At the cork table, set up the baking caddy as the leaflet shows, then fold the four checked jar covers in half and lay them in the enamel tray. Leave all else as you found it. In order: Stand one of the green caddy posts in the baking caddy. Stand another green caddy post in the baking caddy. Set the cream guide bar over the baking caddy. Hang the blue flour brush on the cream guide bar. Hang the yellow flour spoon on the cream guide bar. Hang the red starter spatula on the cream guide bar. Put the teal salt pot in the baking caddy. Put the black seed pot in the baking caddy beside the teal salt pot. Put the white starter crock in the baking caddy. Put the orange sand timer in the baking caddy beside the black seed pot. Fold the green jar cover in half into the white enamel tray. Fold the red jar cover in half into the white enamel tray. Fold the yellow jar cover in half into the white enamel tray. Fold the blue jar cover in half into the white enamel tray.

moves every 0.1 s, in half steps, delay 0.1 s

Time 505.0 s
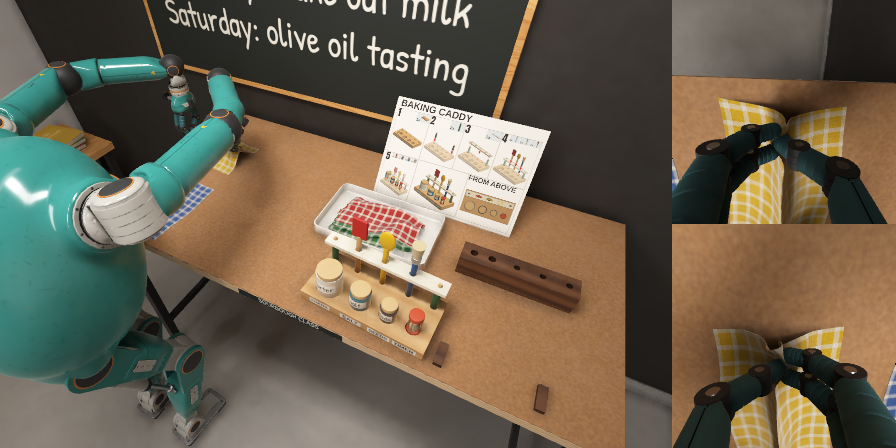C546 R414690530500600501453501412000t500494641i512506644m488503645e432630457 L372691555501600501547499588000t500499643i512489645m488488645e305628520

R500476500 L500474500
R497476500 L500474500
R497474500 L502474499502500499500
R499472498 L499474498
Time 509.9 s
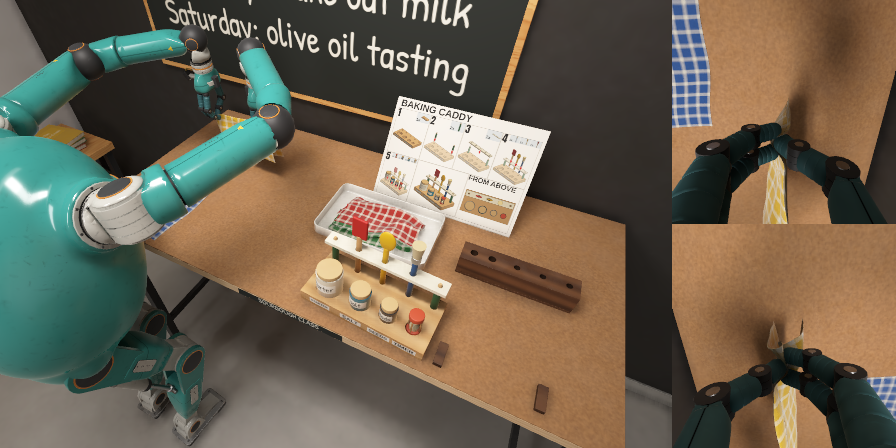C546 R449660507504600508454509412000t500494641i512506644m488503645e467614432 L407661530505600508547490588000t500499642i512489645m488488645e331614514

R500500500502500499500 B500491500
B500489500
B500487500
B500484500
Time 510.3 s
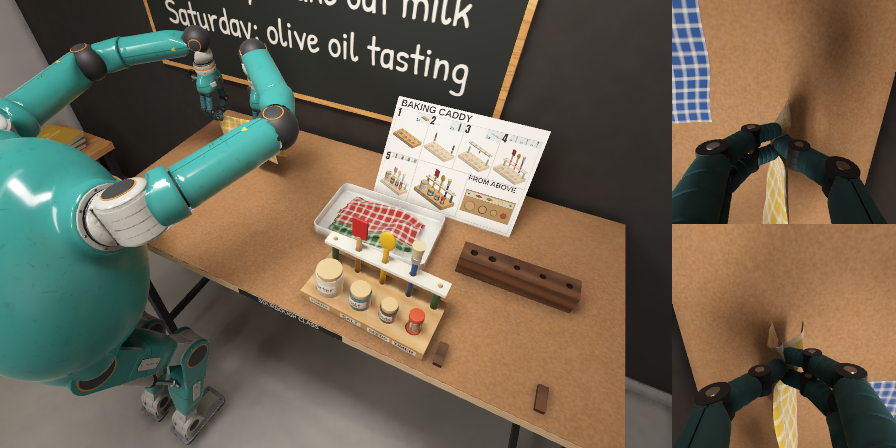C546 R453660505505600508454510412000t500494641i512506644m488503645e471614430 L410661528505600508547490588000t500499642i512489645m488488645e334614512

B500481500
B500479500
B501477500
B501475500
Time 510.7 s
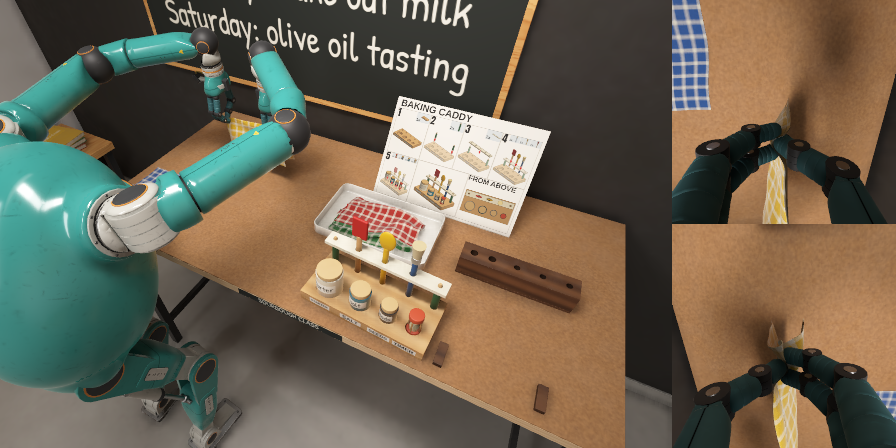C546 R460660501505600508454510412000t500494641i512506644m488503645e479614425 L417661524505600508547490588000t500499642i512489645m488488645e342614508

B500473500
B500471500
B500469500
B500468500
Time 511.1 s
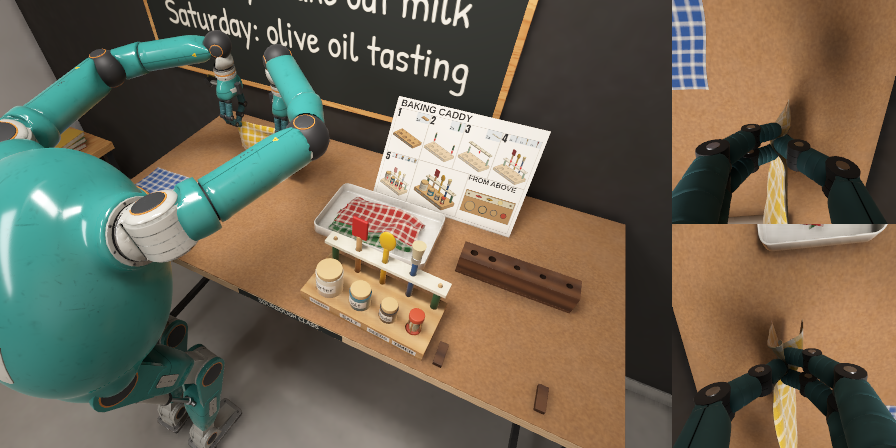C546 R470660495505600508454510412000t500494641i512506644m488503645e490614419 L428661518505600508546490588000t500499642i512489645m488488645e353614502

B500466500
B500465500
R502500499 B501464500
B501462500
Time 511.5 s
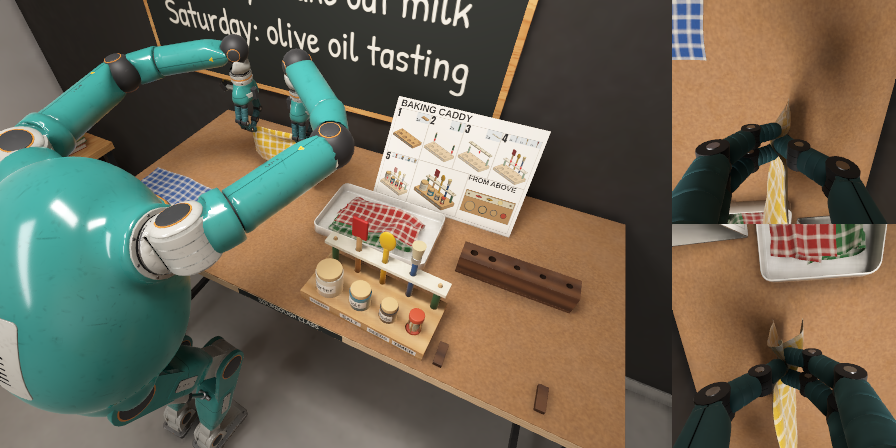C546 R484660488505600508454510412000t500494641i512506644m488503645e503614412 L441661511505600508547490588000t500499642i512489645m488488645e367614494

B500461500
B500461500
B500461500
B500461500
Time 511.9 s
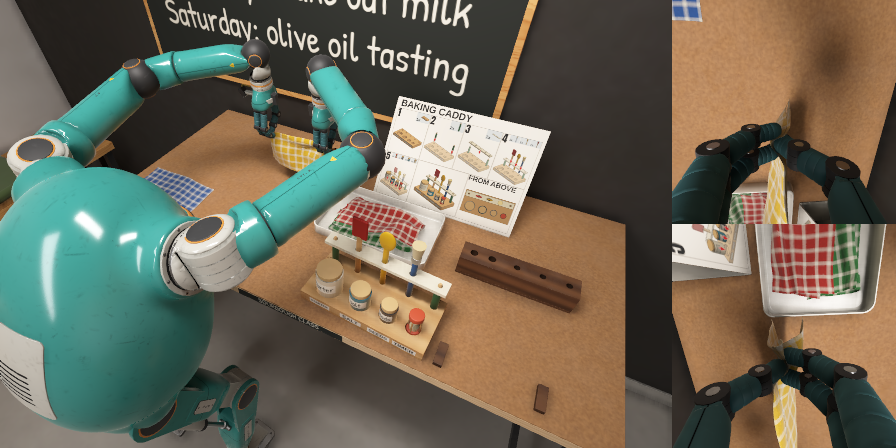C546 R499660480505600508454510412000t500494641i512506644m488503645e518614403 L456661503505600508547490588000t500499642i512489645m488488645e382614486

B500461500
B501460500
B501460500
B500461500
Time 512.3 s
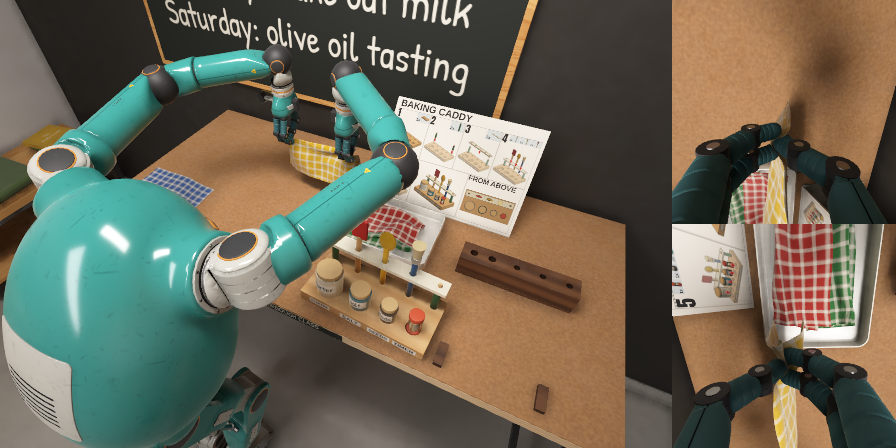C546 R514660471505600508454510412000t500494641i512506644m488503645e534614395 L471661494505600508547490588000t500499642i512489645m488488645e397614477

B500462500
B500463500
B500464500
B501465500
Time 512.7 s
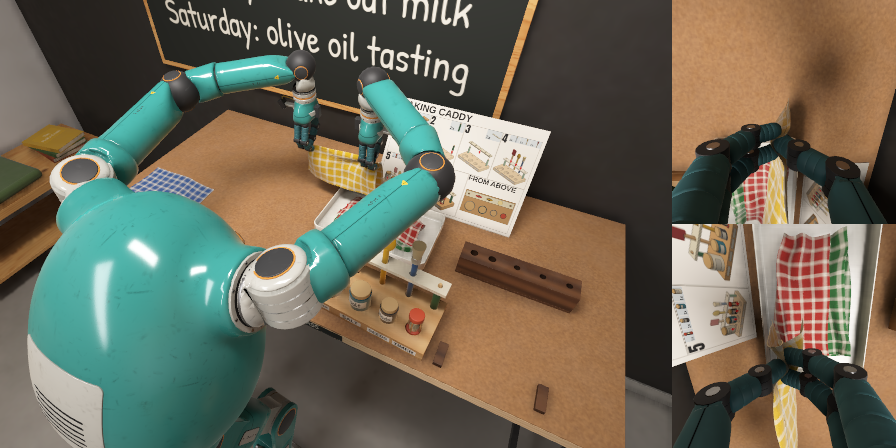C546 R528660463505600508454510412000t500494641i512506644m488503645e548614387 L486661486505600508547490588000t500499642i512489645m488488645e411614469

B501467501
B500469501
B500470500
B500471500
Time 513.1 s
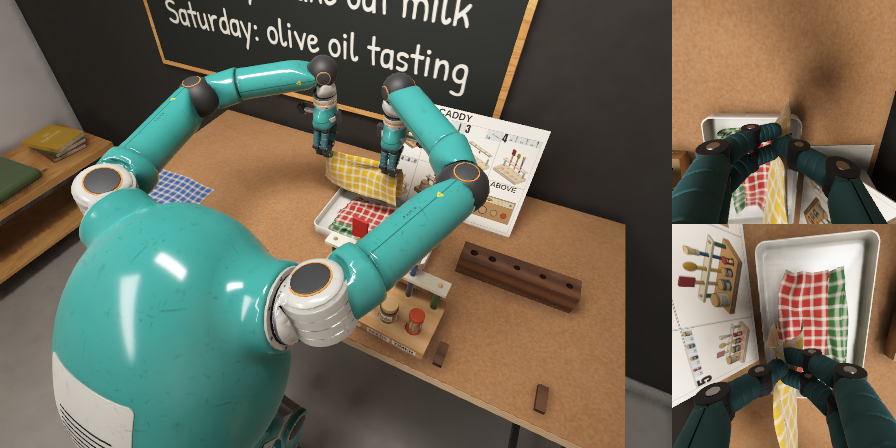C546 R541660456505600508454510412000t500494641i512506644m488503645e560614380 L498661479505600508546491588000t500499642i512489645m488488645e423614462

B500473500
B500476500
B500478500
B500480500
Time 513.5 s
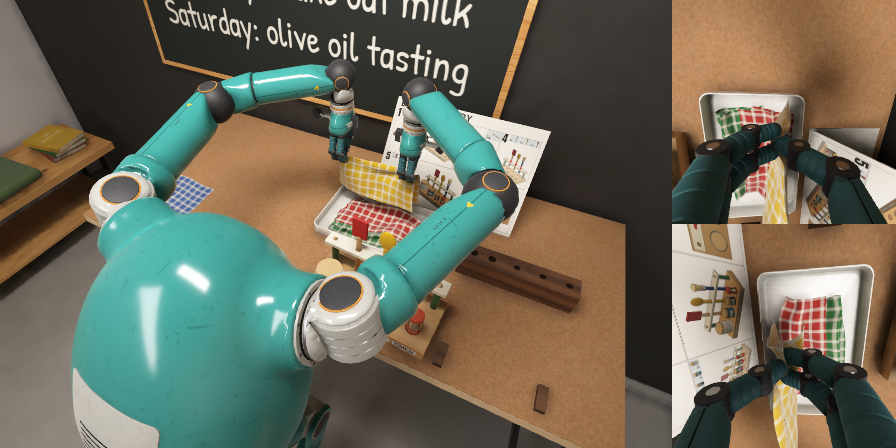C546 R551660451505600508454510412000t500494641i512506644m488503645e570614375 L508661474505600508546490588000t500499642i512489645m488488645e433614457

B500482500
B500485500
B501488500
B501491500
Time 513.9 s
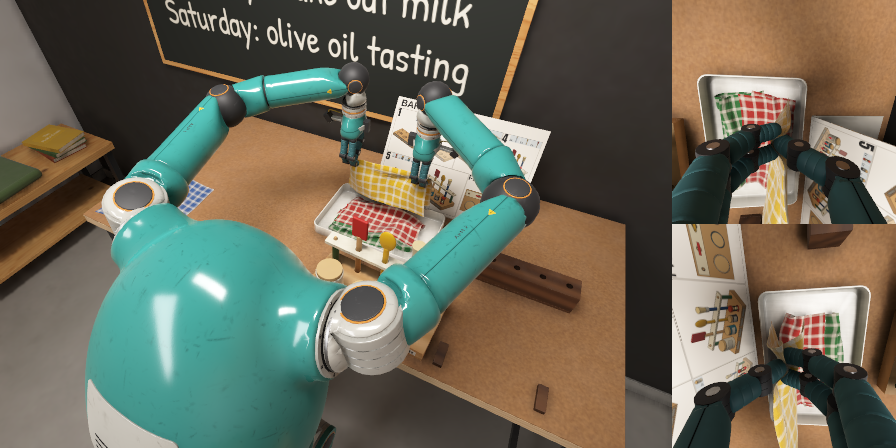C546 R557660447505600509454510412000t500494641i512506644m488503645e576614372 L515661470505600508546490588000t500499642i512489645m488488645e439614454

B500493500
B500495500
hold
hold
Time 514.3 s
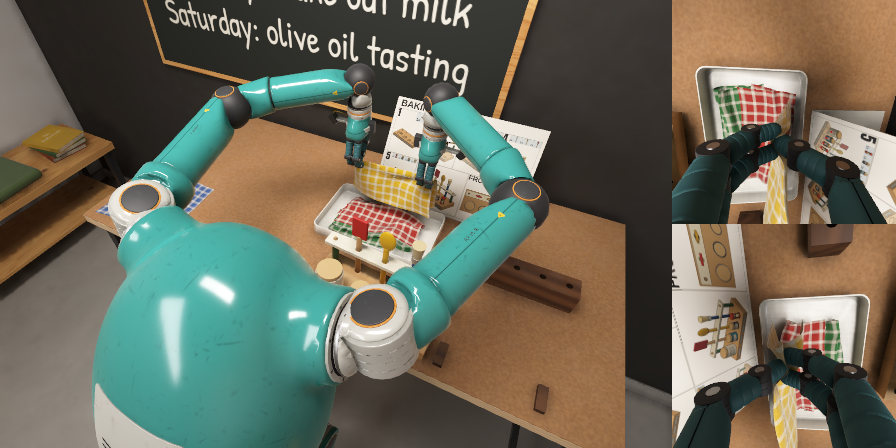C546 R560660446505600509454510412000t500494641i512506644m488503645e578614371 L517661469505600508546490588000t500499642i512489645m488488645e441614453

hold
hold
hold
hold
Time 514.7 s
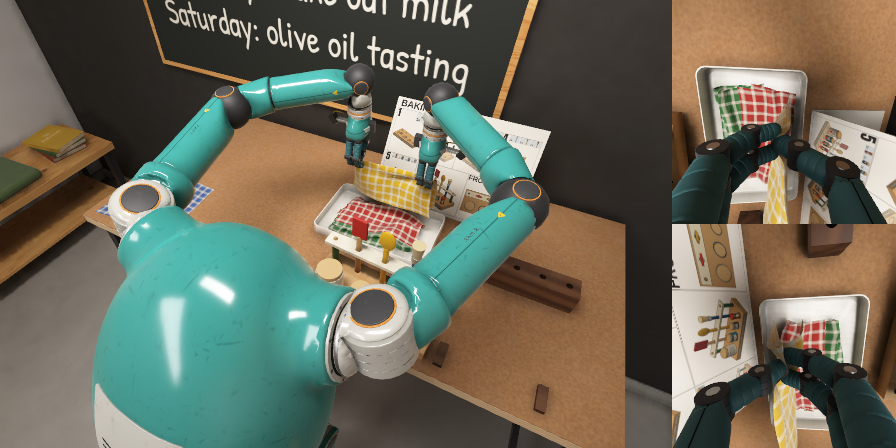C546 R559660446505600508454510412000t500494641i512506644m488503645e577614371 L517661469505600508546490588000t500499642i512489645m488488645e441614453

hold
hold
hold
hold
